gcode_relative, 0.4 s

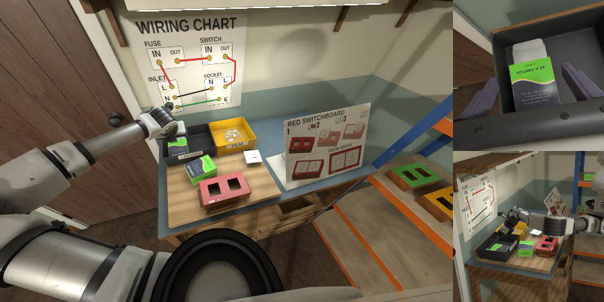R 778 163 148, 59 11 -80, 17 -98 -1, 95. Base. Camera 249 -9 600, 67 -8 -74, -12 -99 0

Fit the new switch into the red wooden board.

G91 G1 X-0.5 Y-0.6 Z0.3
M100 (base) -65.0 -11.4 0.0
